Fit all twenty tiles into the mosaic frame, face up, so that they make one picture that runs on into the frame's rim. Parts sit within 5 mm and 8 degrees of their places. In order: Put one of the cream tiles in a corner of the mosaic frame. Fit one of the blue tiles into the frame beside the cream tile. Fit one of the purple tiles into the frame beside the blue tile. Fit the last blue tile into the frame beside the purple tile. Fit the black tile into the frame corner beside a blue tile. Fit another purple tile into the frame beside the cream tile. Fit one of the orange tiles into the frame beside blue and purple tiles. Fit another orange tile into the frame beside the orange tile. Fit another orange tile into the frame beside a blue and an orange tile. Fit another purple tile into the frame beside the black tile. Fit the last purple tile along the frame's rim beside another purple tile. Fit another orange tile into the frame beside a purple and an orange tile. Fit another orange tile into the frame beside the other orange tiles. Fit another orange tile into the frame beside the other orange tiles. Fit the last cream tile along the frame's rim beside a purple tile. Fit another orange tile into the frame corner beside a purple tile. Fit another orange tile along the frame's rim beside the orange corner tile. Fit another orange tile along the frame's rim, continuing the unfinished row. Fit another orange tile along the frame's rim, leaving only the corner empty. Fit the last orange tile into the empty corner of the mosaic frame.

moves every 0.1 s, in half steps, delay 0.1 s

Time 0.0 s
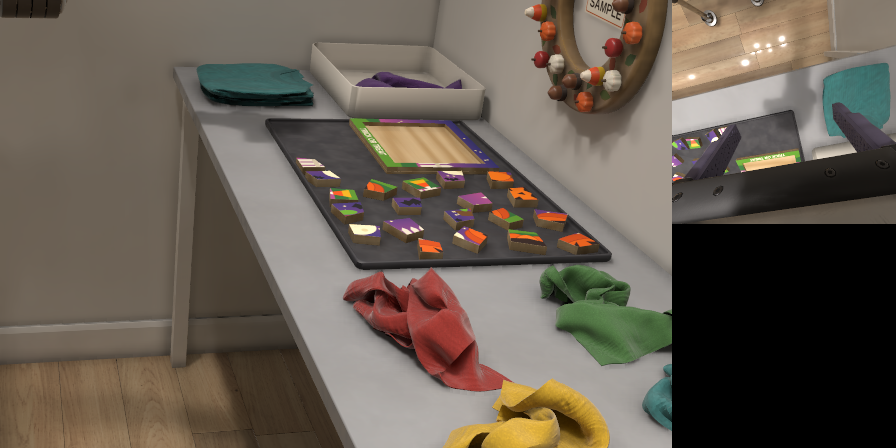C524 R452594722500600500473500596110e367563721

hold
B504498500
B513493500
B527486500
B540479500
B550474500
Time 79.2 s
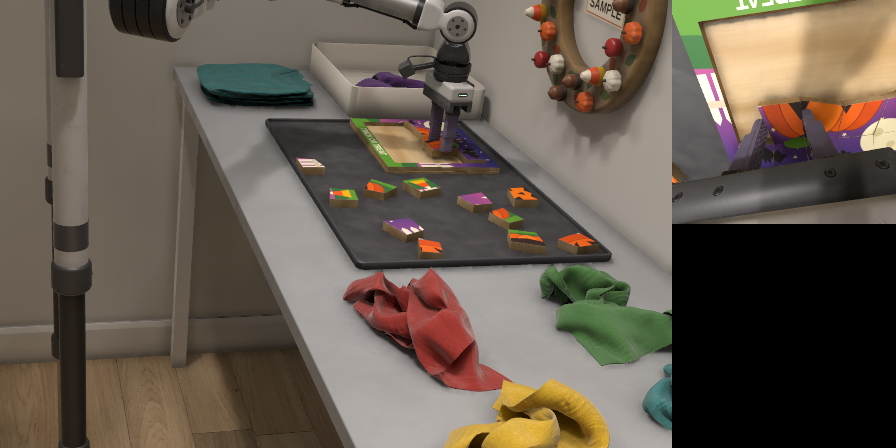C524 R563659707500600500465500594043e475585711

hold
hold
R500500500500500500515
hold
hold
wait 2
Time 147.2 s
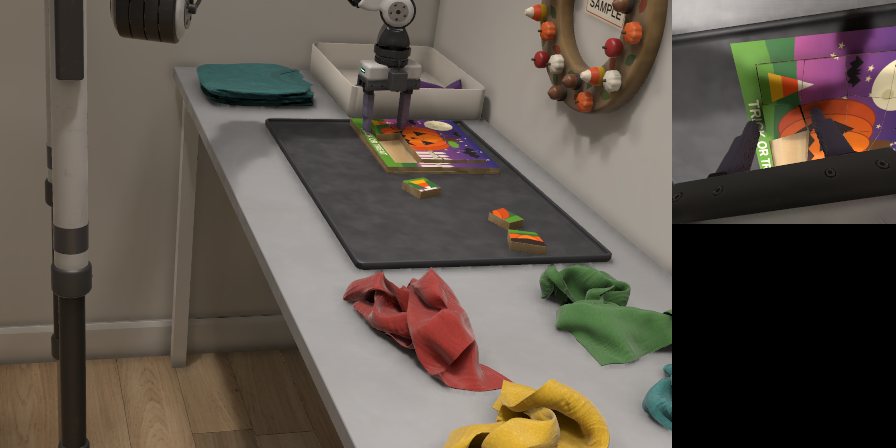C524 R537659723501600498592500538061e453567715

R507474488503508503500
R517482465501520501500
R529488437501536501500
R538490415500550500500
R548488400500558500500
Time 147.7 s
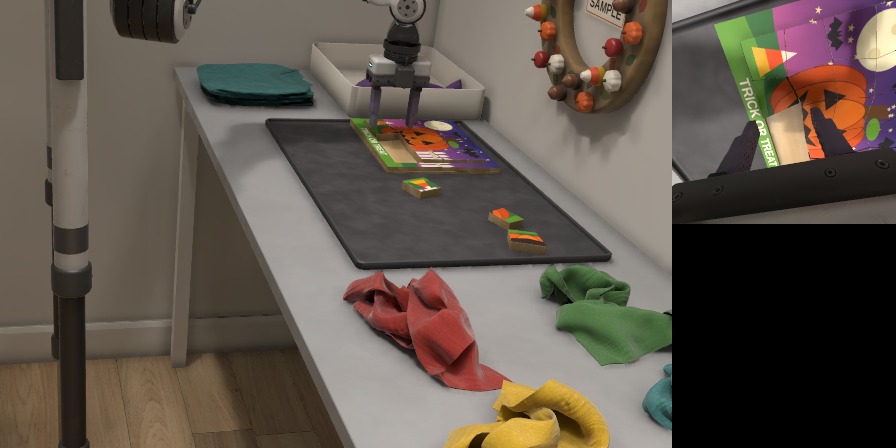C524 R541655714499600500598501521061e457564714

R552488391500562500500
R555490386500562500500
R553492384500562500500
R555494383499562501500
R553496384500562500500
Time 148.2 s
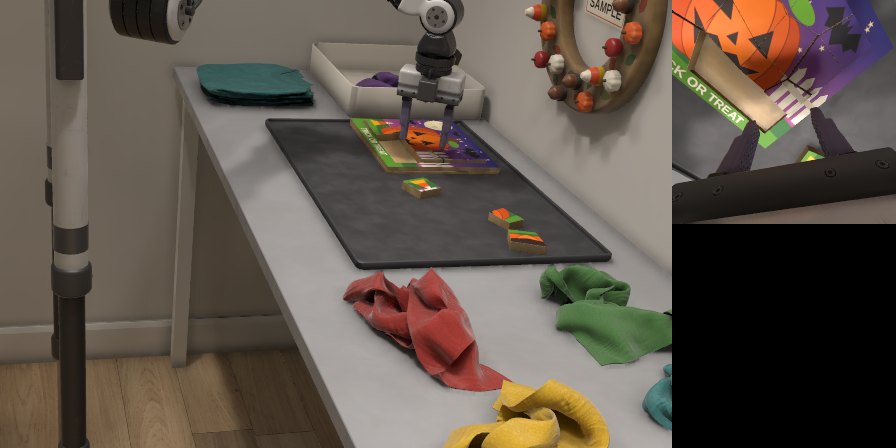C524 R554652687499600500595501468061e471564709

R555498386499562499500
R555500386499560499500
R555502386500560500500
R553504384500562500500
R553506384500562500500
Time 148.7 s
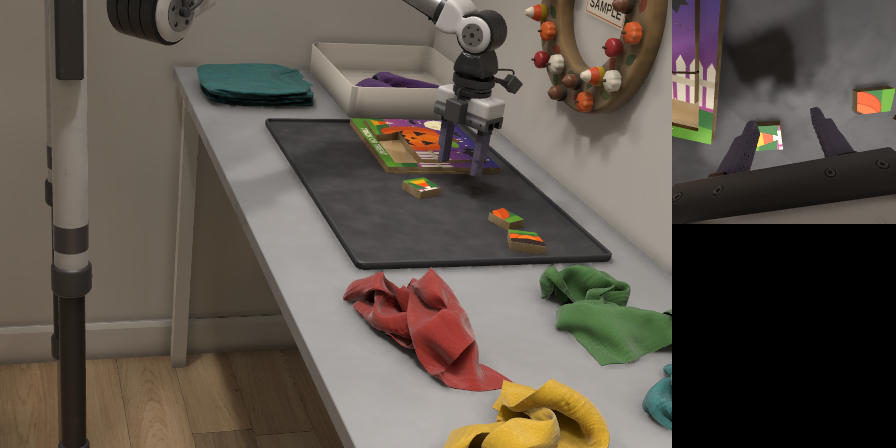C524 R568652658499600500565501424061e491567700

R552510386500562500500
R552512386500562500500
R555512386499560499500
R552512391499556499500
R544512404499550499500
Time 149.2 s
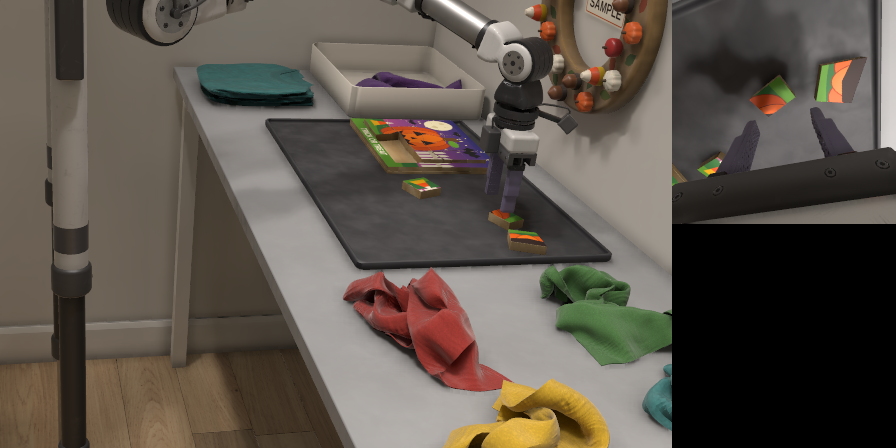C524 R582655629499600500516500401061e510574683

R534512425500540500500
R524512447500526500500
R515510469500512500500
R507506488499504499500
hold
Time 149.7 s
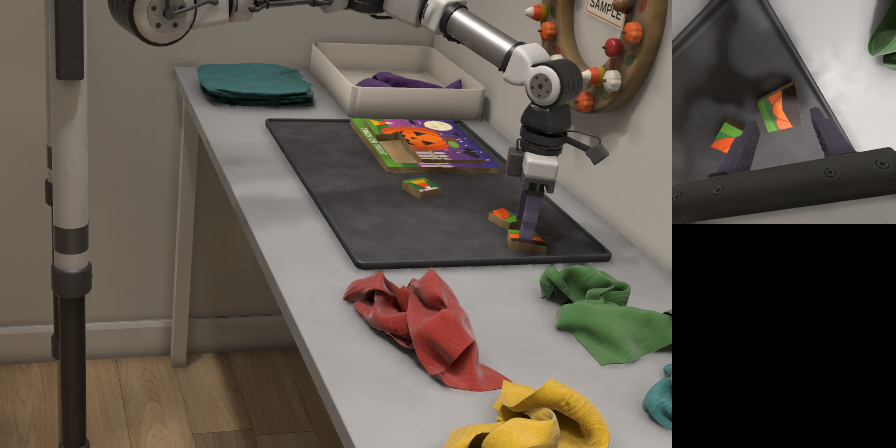C524 R589657614499600500491500400061e520579669

hold
hold
R504510504501500499500
R508520509
R507524507
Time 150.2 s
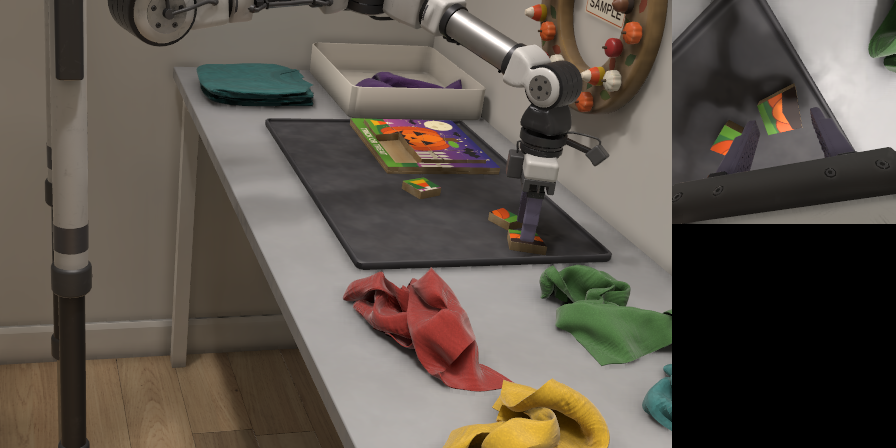C524 R589659615500600500490500400061e520579669

R504518504
R501510501
hold
hold
hold
R500500500500500500479
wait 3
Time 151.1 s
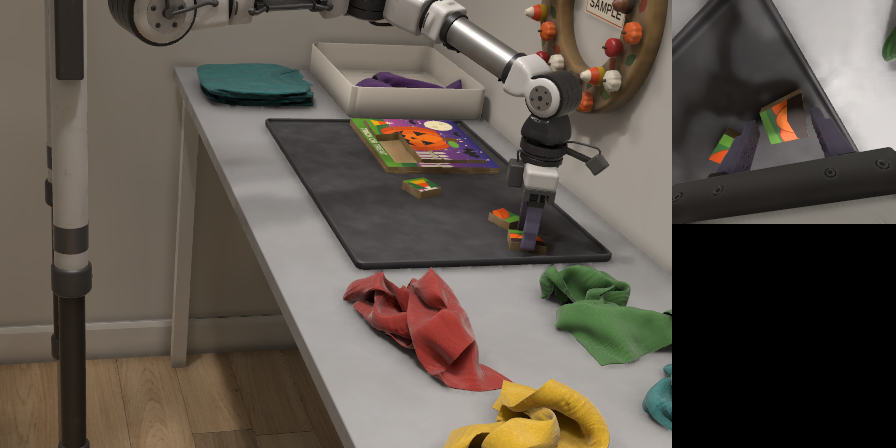C524 R590662616500600500491500400061e521581668

hold
hold
hold
hold
R500488500
R500464500500500500490
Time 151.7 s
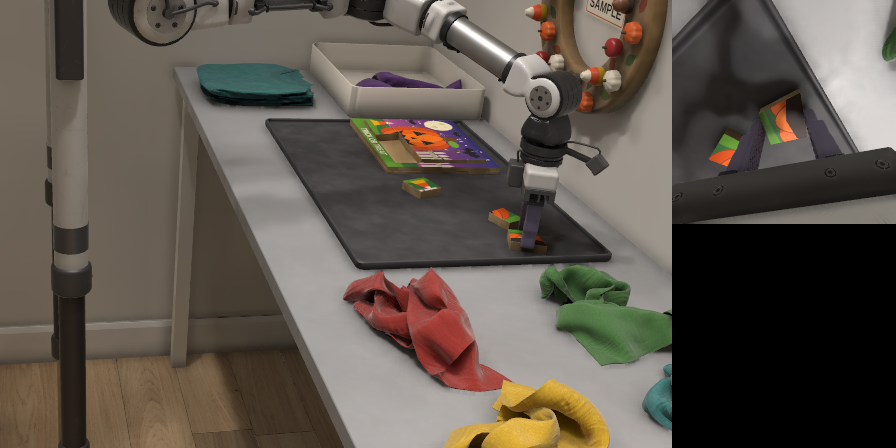C524 R590662616500600500491500400047e521581668

R494450511500492500500
R483456532500480500500
R470470561500464500500
R459480585499448501500
R453484602499438501500
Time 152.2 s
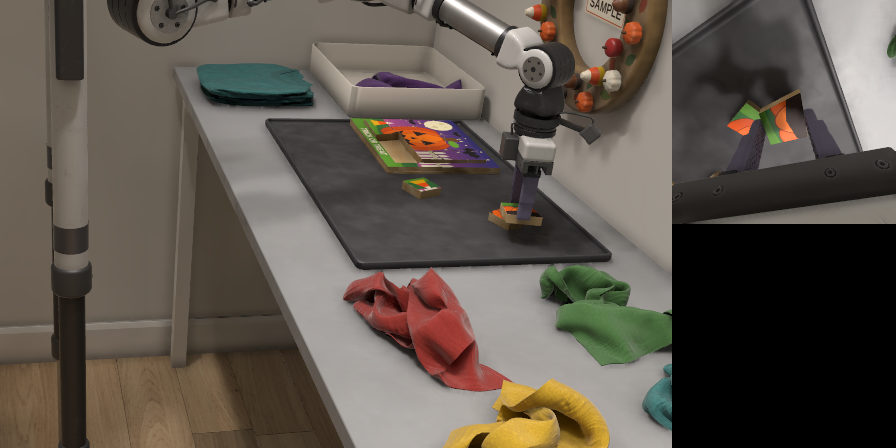C524 R586653624500600500508500400047e517575674

R447486610500436500500
R445488614500436500500
R444490616500436500500e421480571
R444492616499438501500
R443494614500438503500
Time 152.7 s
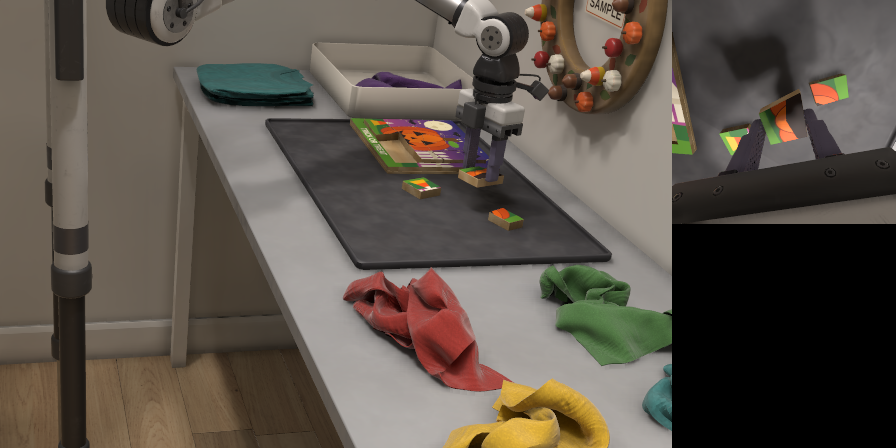C524 R572649652501600500560499420047e499568694

R443498614501436501500
R444502613501436501500
R445506614500436500500
R445508614500438500500
R444510616500438500500
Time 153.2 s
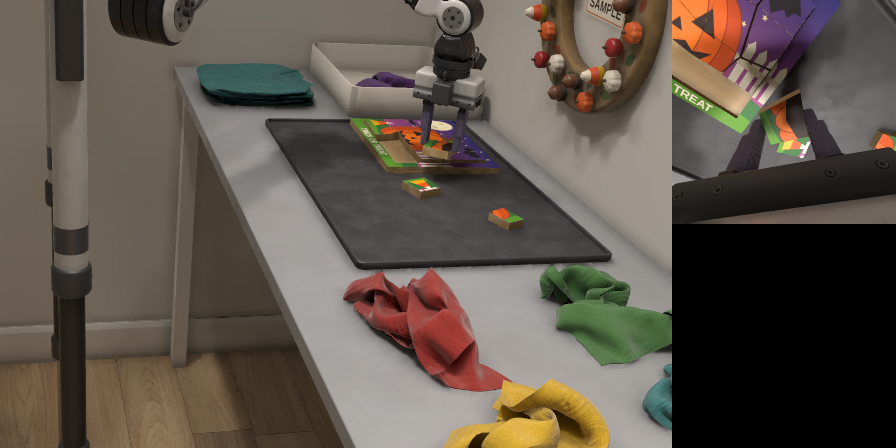C524 R558650680500600500593500464047e479564706

R444514616500438500500
R448514609500440500500
R453514596500448500500
R464514575501460501500
R473516553501474501500
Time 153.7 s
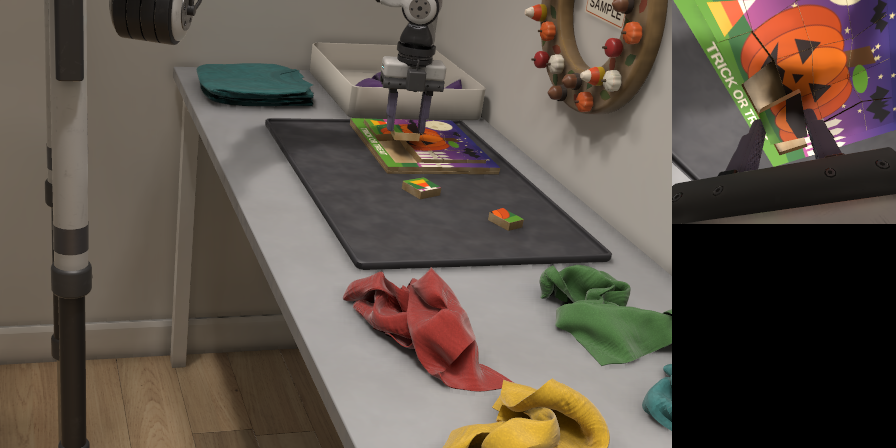C524 R545653707500600500599500513047e462563712

R483514532500486500500
hold
hold
R501500499
hold
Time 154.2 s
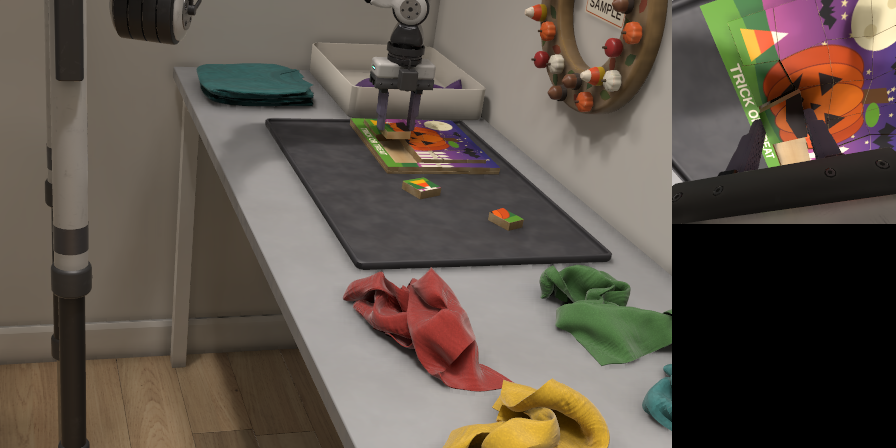C524 R542655712500600500597500523047e458564713

hold
R497504494
R495508491497502500500
R495518494
R497522497
R499520501
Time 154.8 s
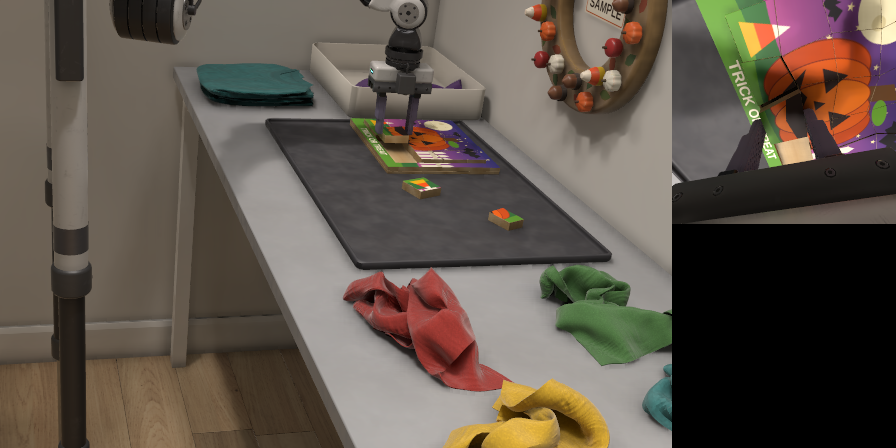C524 R541657711500600498598500522047e458565713

R498510504
R498504504
hold
hold
R500500500500500500515
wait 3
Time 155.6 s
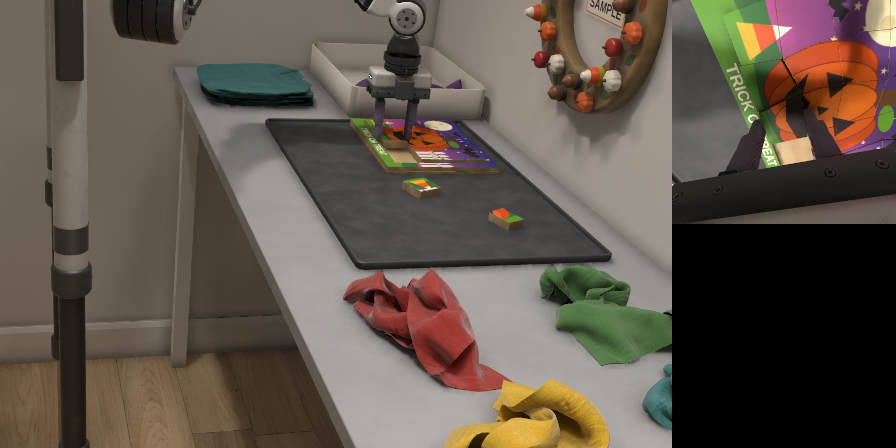C524 R541660712500600499598500521047e458566714

hold
hold
R500498500
R500486500501500501500
R502476496504502502500
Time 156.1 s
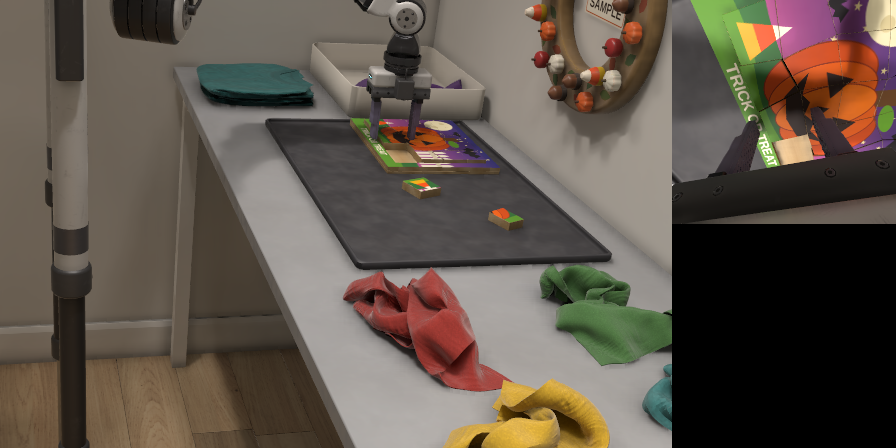C524 R541659712500600499598500521062e458566714

R513476476503510500500
R527484450501522501500
R545486422499534501500
R555484401500542500500
R562486387500546500500
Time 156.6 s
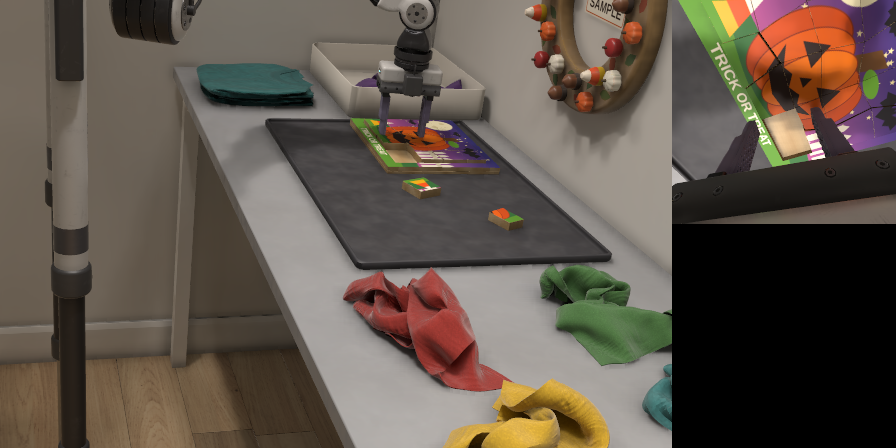C524 R545655703499600500600501508062e463563712

R563488383500548500500
R567492382500548500500
R566496380500548500500
R567502379500546500500
R566508380497546500500
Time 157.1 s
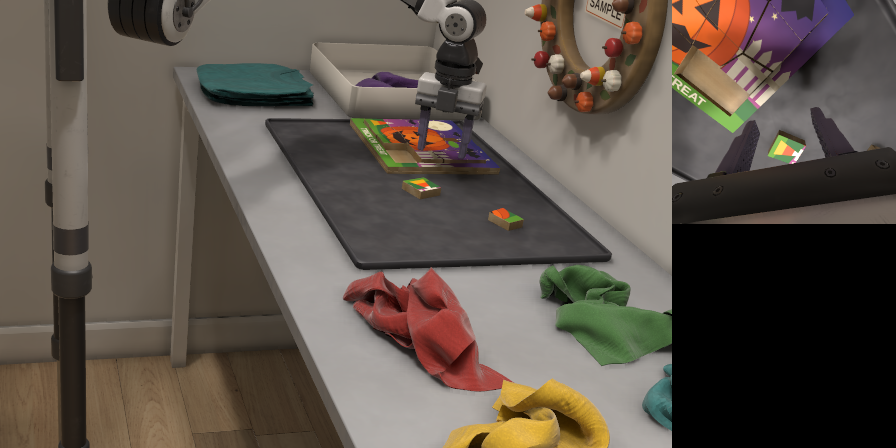C524 R562652674499600501594501467062e483564704

R566512380497548500500
R565516382500548500500
R559516393501542499500
R550518410500534500500
R537516435499524499500
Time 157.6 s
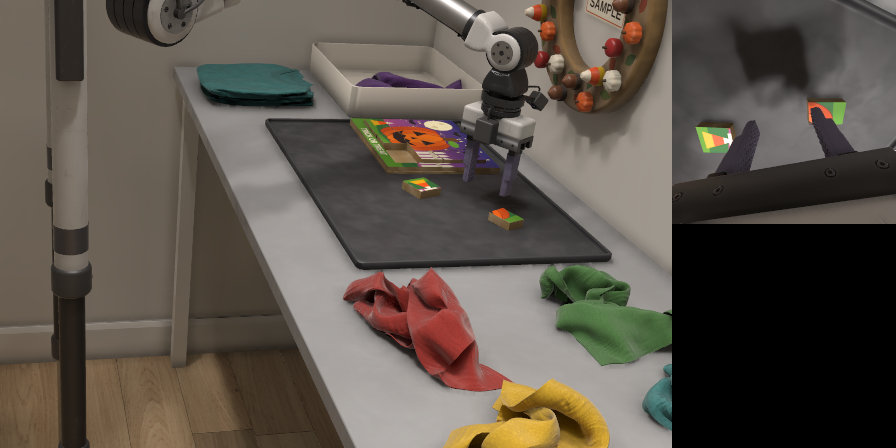C524 R578655645499600501574501433062e505571688

R526514454499514499500
R512508478
R504504493500502500500
hold
hold
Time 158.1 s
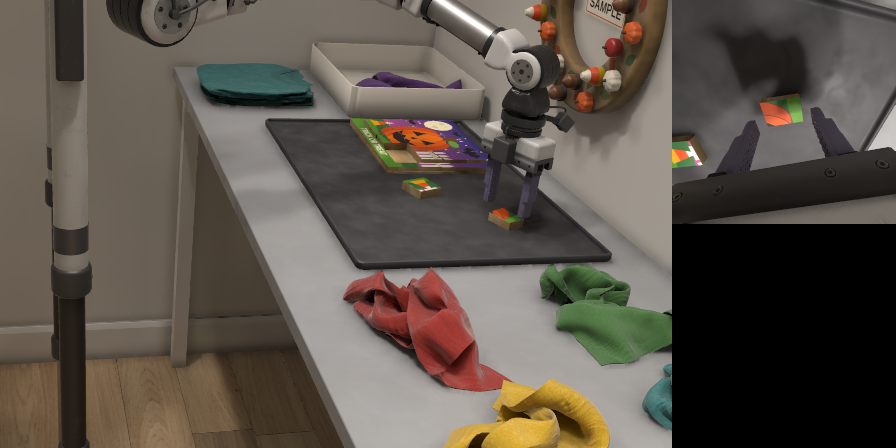C524 R584658635499600500565501424062e512575681

hold
R503510503
R505520506500500497500
R505524506
R503516503
R500508500
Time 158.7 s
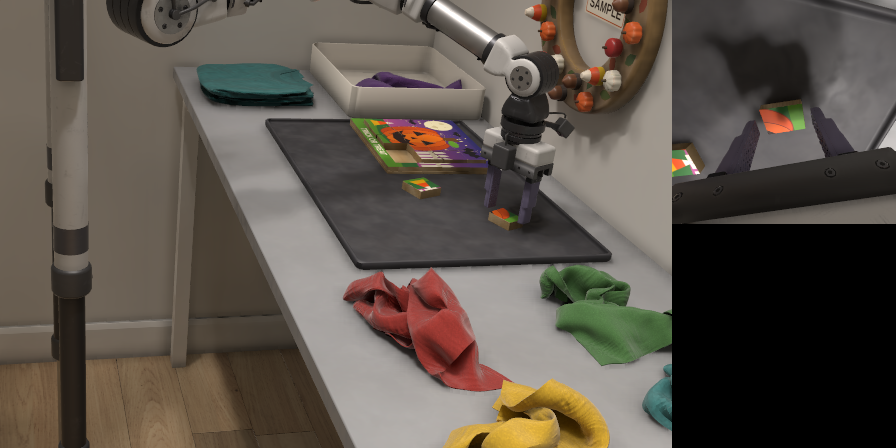C524 R585661636500600500565500424062e512576681

hold
hold
hold
R500500500500500500479
hold
hold
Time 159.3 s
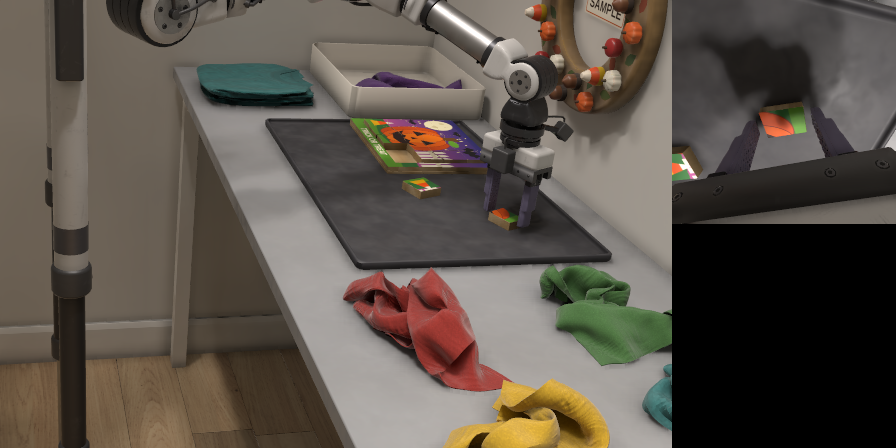C524 R585662636500600500565500424062e512577681

hold
hold
hold
R500488500500500500491
R500466500
R494452511500510500500
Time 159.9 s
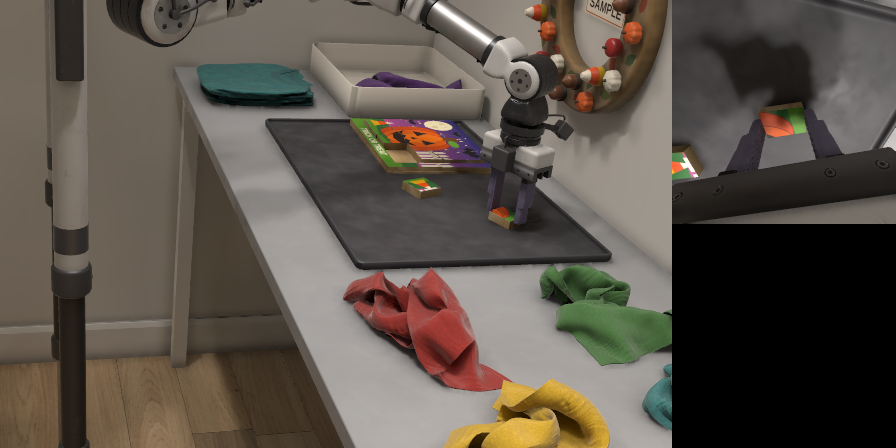C524 R585661636500600500565500424047e512577681

R482454531500528500500
R467468556500550503500
R454476576500570503500e443496562
R445482590501582501500e428496570
R440484600500588500500
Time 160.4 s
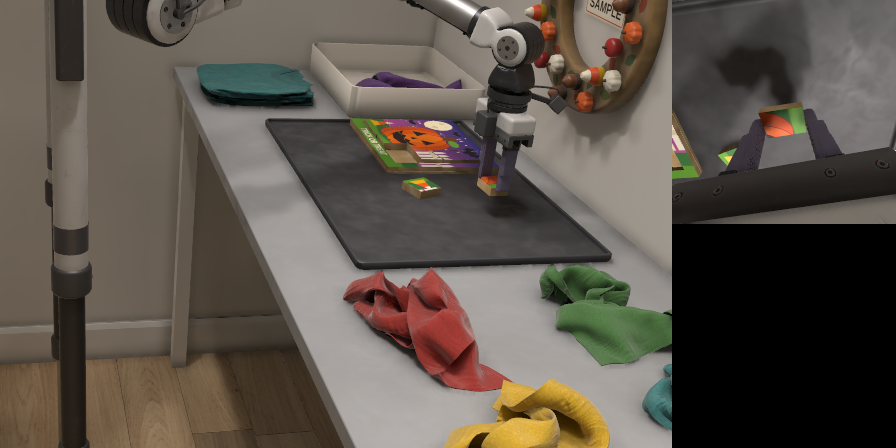C524 R578651647500600500532500405047e504572689

R440486603500588500500
R439492604501588501500
R437498603501588501500
R436502604500588503500
R436508604500588503500
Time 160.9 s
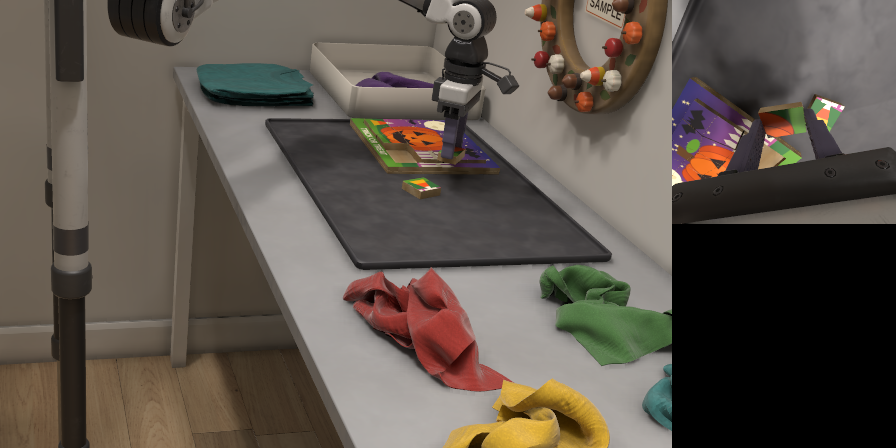C524 R562649673500600500457500410047e483571705

R437514606501588501500
R442518599500584500500
R448518587500574500500
R458518567501556501500
R472518549501536501500
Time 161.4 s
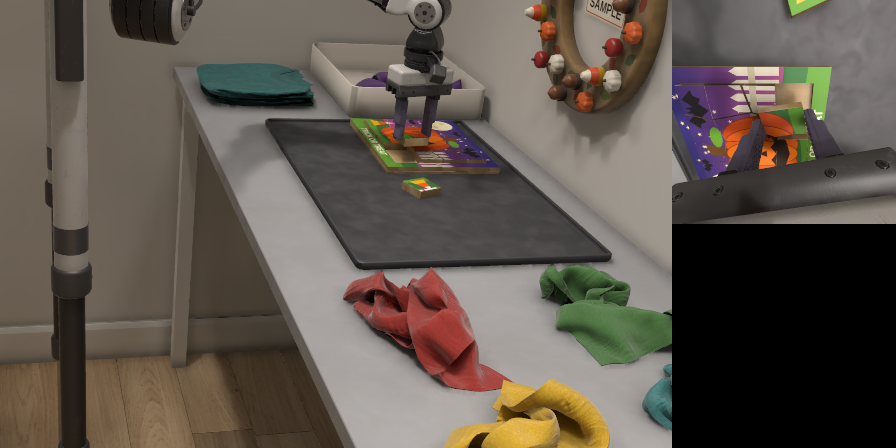C524 R547653697500600500409500459047e463575714

R484514529501520501500
R493508512
hold
hold
hold
R496504496499500499500
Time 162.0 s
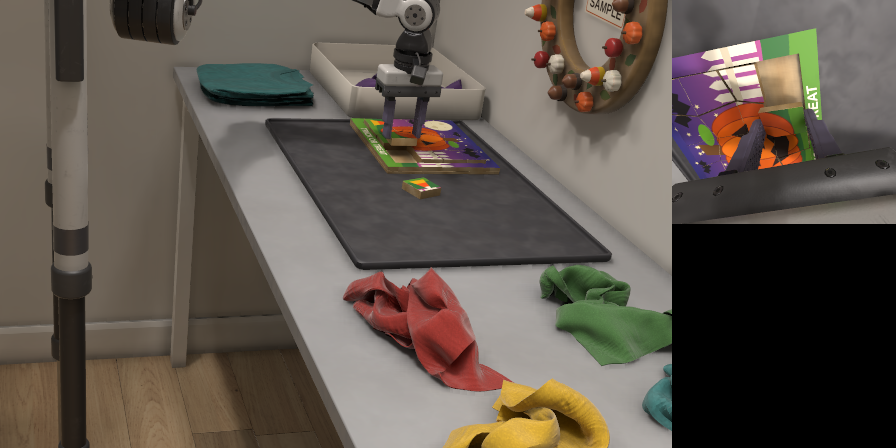C524 R544655702499600501405500470047e458576716

R492508494497500500500
R493512496
R499512499
R503510500
R503508500
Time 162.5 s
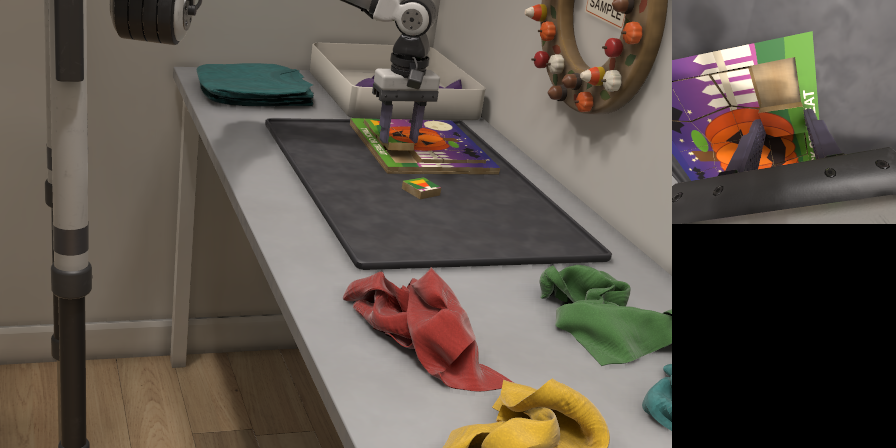C524 R543657701499600499405499470047e457578716

R501508501
R500510503
R500508503
hold
hold
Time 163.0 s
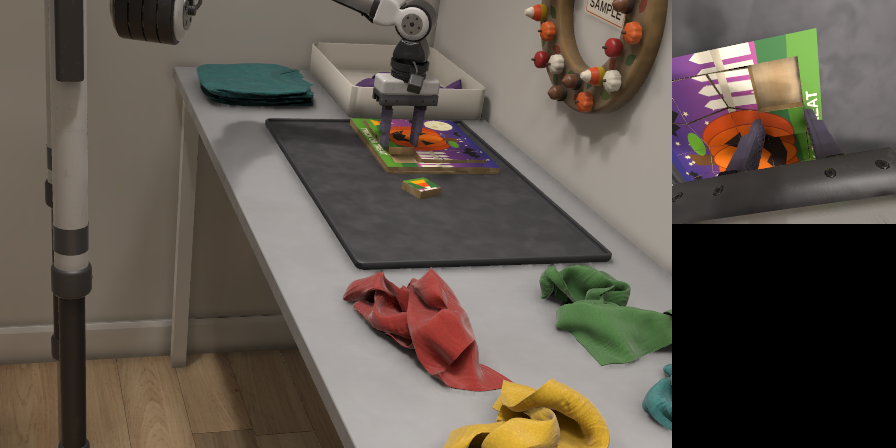C524 R543659702500600499405499470047e458579716

hold
R500502500500500500513
hold
hold
hold
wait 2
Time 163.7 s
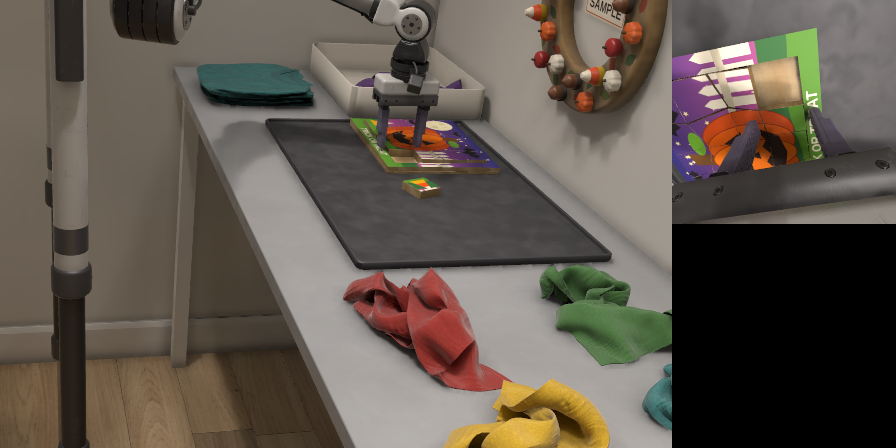C524 R543659702500600499405500470060e458579716

R500494500
R500480500
R502472487500498500500
R507476463500492500500
R513484435500486500500
R518488411500480500500
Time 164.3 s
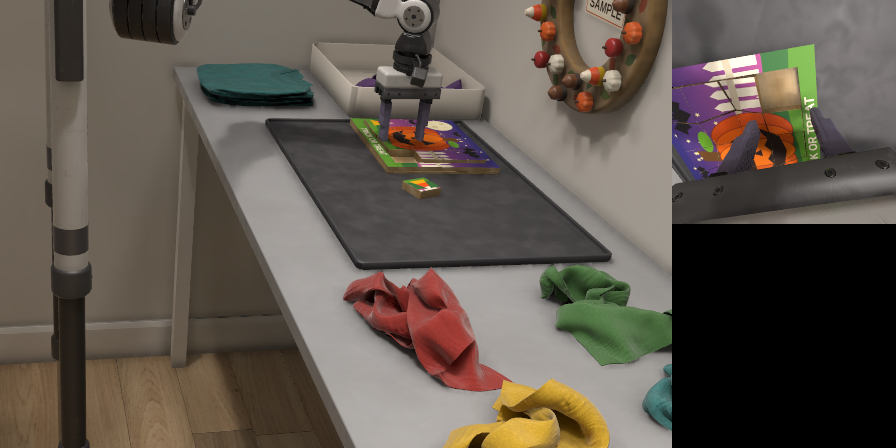C524 R544655697500600499406500467060e458576716

R520492393500476500500
R522498383500474500500
R522506386500476500500
R520512399500480500500
R515516420499484499500
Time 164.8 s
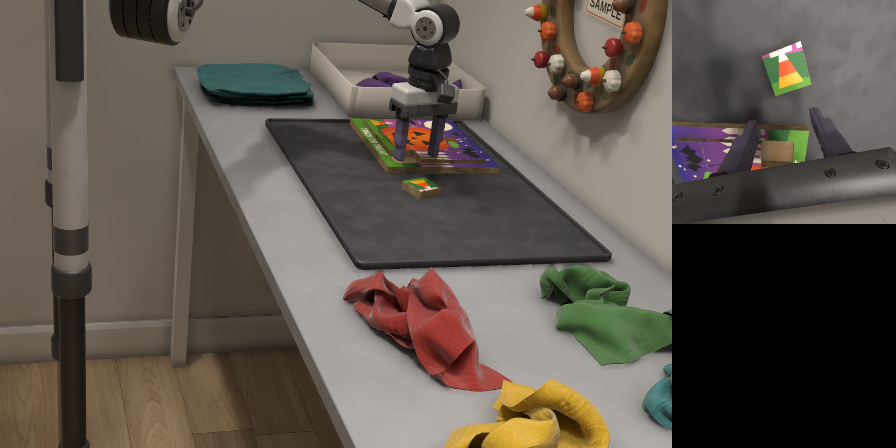C524 R549654671500600500414500449060e471574712

R510516441499490499500
R507512466
R503506486500498500500
hold
hold
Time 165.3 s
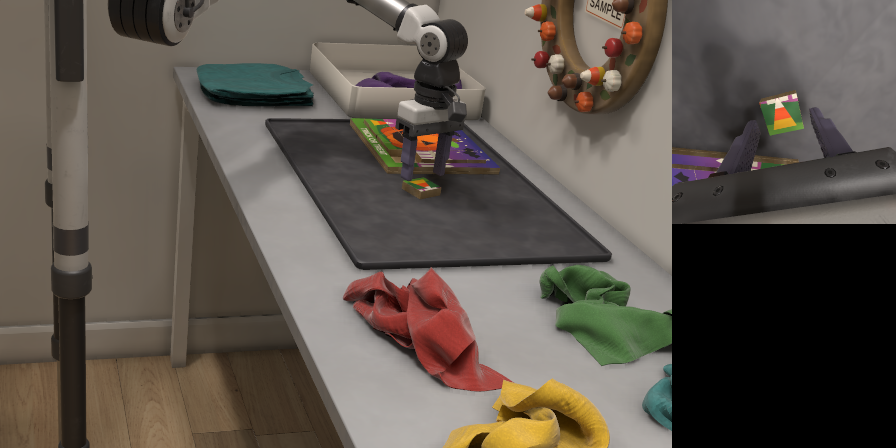C524 R551657660500600500418500443060e480575708

hold
R501512501499500501500
R504522502
R504526502
R500518500
R500510500
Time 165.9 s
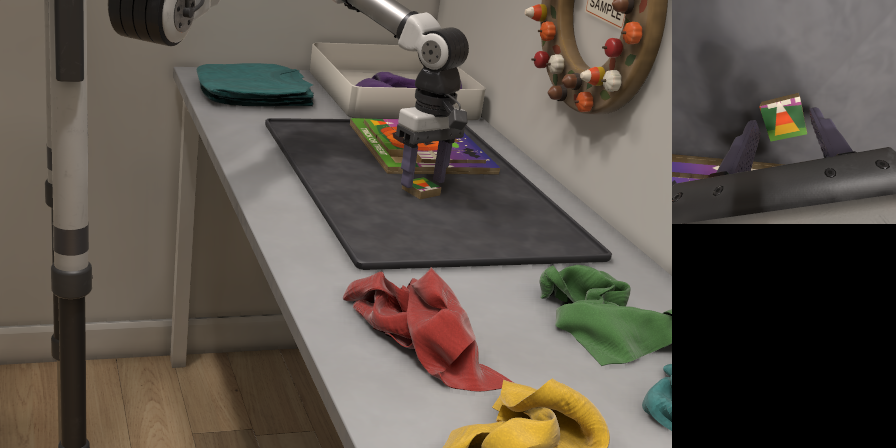C524 R552661660499600499418499443060e480577708

hold
R500500500
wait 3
R500500500500500500479
hold
hold
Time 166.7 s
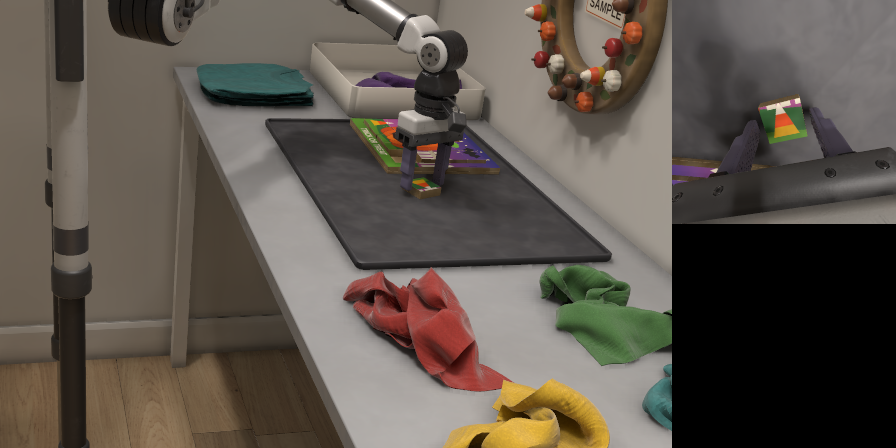C524 R552662660499600499418499443060e481578708

hold
hold
hold
R500496500
R500476500500500500490
R500456503500496500500
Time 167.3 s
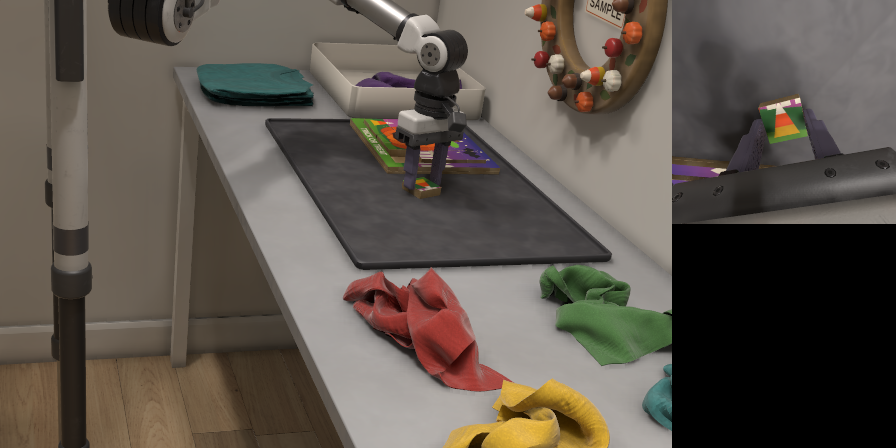C524 R552661660499600499418499443046e480578708

R497454517500478500500
R493464537500456500500
R490476559500430500500
R486486576500412500500e451488518
R485496586500402500500e451496518
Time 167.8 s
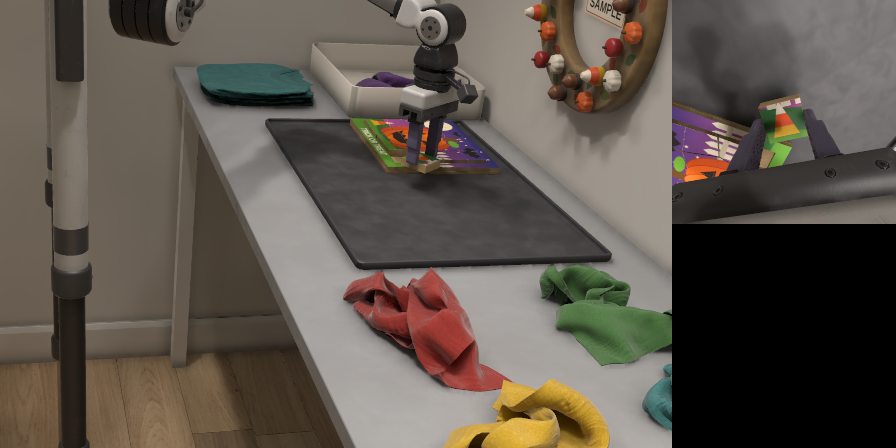C524 R550652669500600499443499418046e475572710

R484502589500404500500
R485508580501414501500
R486510570501426501500
R491514552500448500500
R493516537500468500500
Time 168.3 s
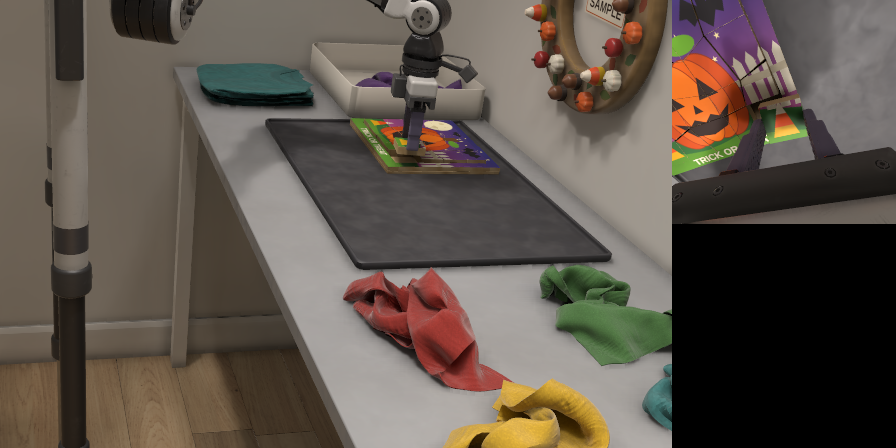C524 R547653688499600499514500401046e465571713

R497512517
R500504506501496499500
hold
hold
R496502496499500499500
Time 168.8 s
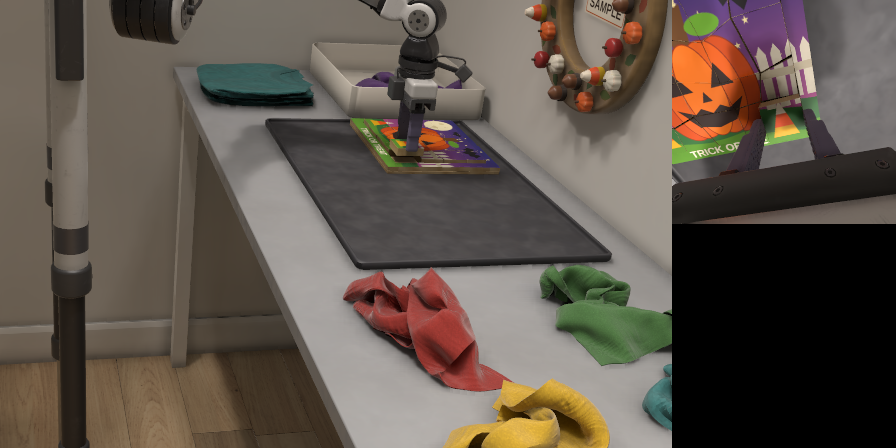C524 R546655692500600500524500403046e463572714

R496506493499498499500
R496510493
R500512497
R501510504
R504508507
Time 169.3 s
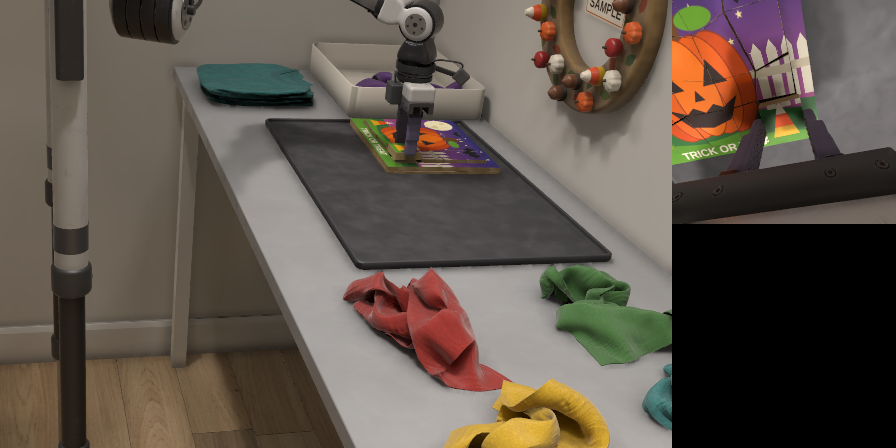C524 R545657691501600499524499403046e462573714

R503508506
R501510501
R500508500
hold
hold
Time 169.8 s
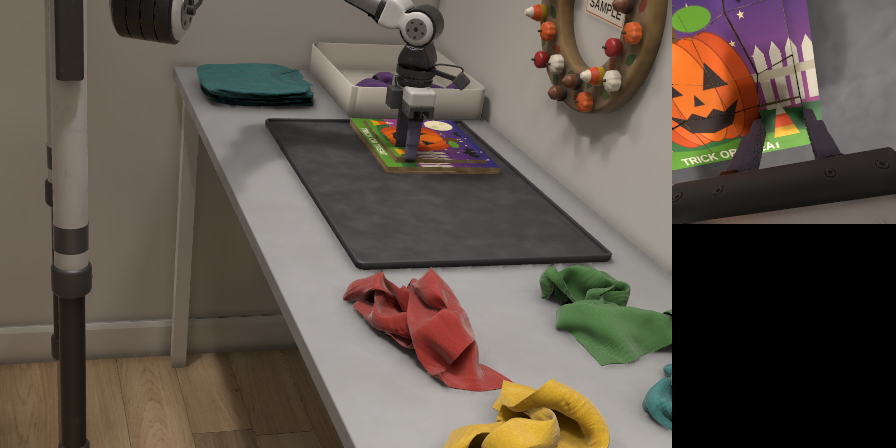C524 R546659692501600499524499403046e463574714

hold
R500500500500500500529
hold
hold
hold
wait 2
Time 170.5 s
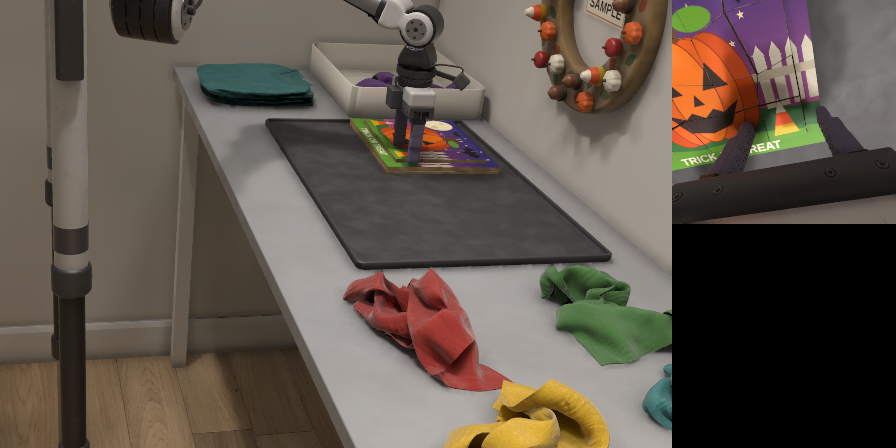C524 R546659692501600499524499403075e463574714

R500492500
R500478500501500501500
R501456504
R505432511
R513416526
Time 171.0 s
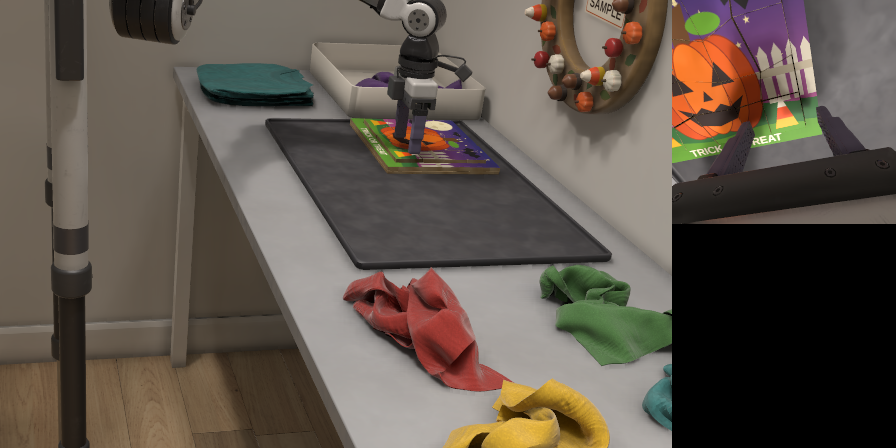C524 R546653692500600500525500403075e463571714

R520408542
R527408555
R529412563
R529426560
R525440553
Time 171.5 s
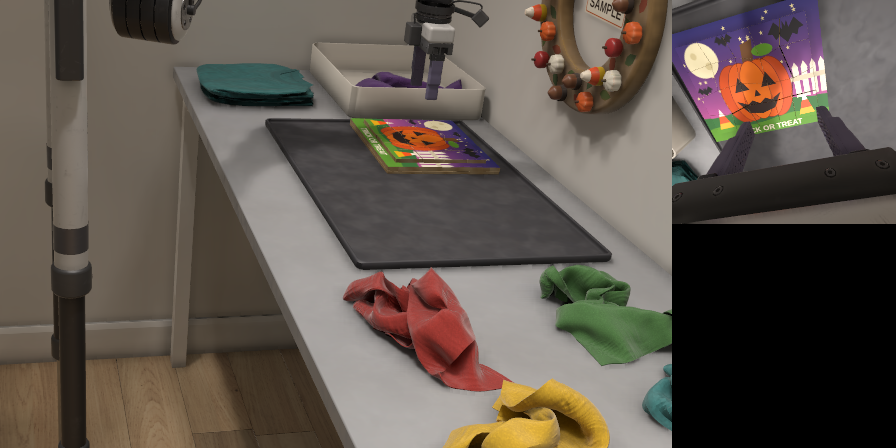C524 R552631704500600500524500403075e463563712

R520456539
R512470524
R507484513
hold
hold
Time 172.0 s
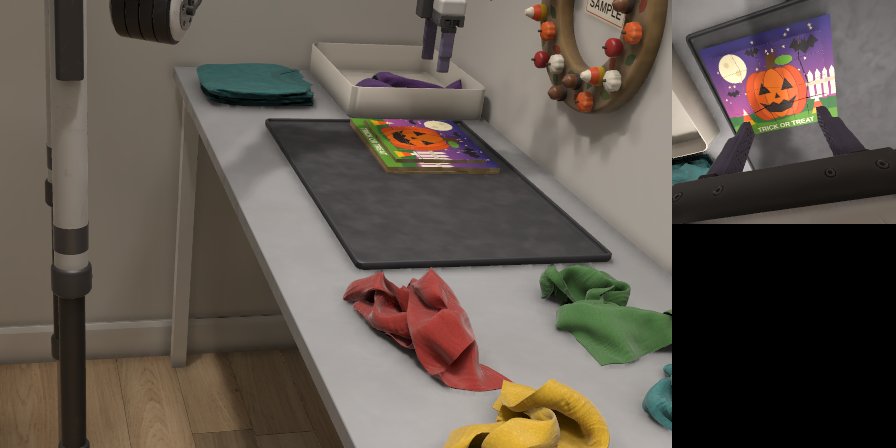C524 R556622712500600500524500403075e466560710

R499500501
hold
hold
hold
hold
hold
